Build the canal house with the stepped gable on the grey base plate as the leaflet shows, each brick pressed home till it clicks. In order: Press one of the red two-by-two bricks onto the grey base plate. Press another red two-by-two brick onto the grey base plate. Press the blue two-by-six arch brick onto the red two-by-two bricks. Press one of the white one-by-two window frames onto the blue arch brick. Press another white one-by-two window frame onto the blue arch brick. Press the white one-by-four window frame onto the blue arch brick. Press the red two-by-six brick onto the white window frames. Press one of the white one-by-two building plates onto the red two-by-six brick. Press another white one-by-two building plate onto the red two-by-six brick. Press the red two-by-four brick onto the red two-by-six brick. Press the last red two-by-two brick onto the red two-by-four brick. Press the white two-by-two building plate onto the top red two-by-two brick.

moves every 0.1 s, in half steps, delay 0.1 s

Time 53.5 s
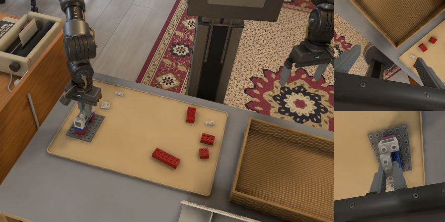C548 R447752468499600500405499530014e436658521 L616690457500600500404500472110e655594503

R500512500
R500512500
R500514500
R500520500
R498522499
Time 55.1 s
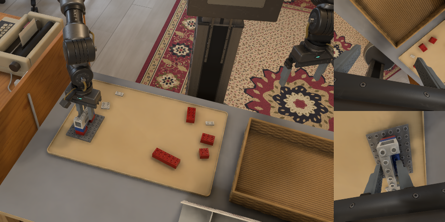C548 R447754468500600500405500530042e436659521 L617690457500600500404500472110e655594503

R502456501
R506422497500496500500e494452511
R521402491500488500500e508428498
R560424473500468500500e527436471
R598468457502448501500e550462440
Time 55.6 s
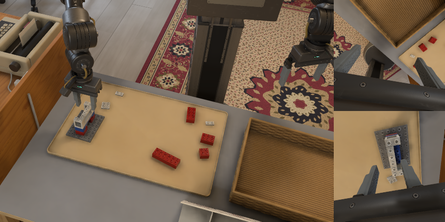C548 R452736466500600499402500521045e437648521 L616690457500600500404500472110e655594503

R620506444502438501500
R625526440500434500500
R624534441500434500500
R625536444500432500500
R625534444500434500500
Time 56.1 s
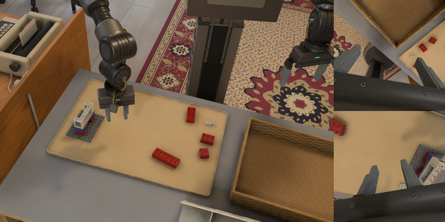C548 R479740453500600500404500471045e452648505 L616690457500600500404500472110e655594503

R623532443498434499500
R623534443498434499500
R619536446500436500500
R609546449500442500500
R591556457498452499500
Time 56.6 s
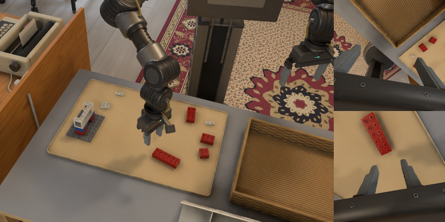C548 R512750438500600501439500421045e485654485 L616690457500600500404500472110e655594503

R553556476498472499500
R521550491
R501532498498498499500
hold
hold
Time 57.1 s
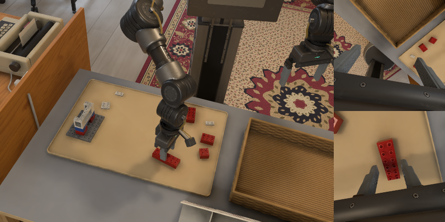C548 R519759434500600500450500413045e494661482 L616690457500600500404500472110e655594503

hold
hold
R498512499
R497524501
R497536501
